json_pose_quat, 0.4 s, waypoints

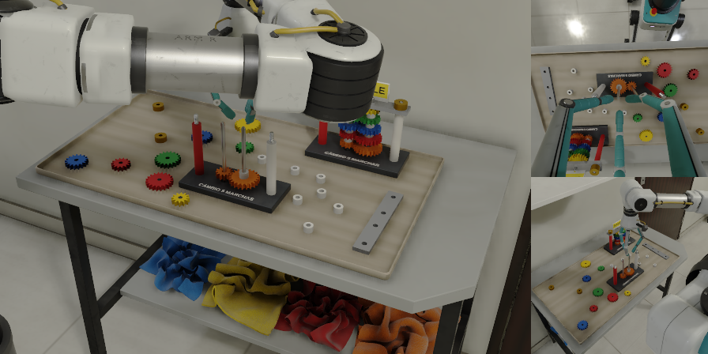R 501 -239 177, 0 0 -100, 44 90 0, 27, tips 0 -20 199, 17 10 199, -17 10 199. Base. Camera -379 -822 739, 71 43 -55, 52 -85 0
{"arm": {"position": [0.501, -0.239, 0.177], "rotation": [0.001, 0.228, 0.974, 0.000], "gripper": 0.027, "thumb": [0.000, -0.020, 0.199], "index": [0.017, 0.010, 0.199], "middle": [-0.017, 0.010, 0.199]}, "base": [0.000, 0.000, 0.000]}

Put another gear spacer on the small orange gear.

{"arm": {"position": [0.567, -0.212, 0.164], "rotation": [-0.001, 0.227, 0.974, -0.001], "gripper": 0.029, "thumb": [0.000, -0.021, 0.199], "index": [0.018, 0.011, 0.200], "middle": [-0.018, 0.010, 0.199]}}
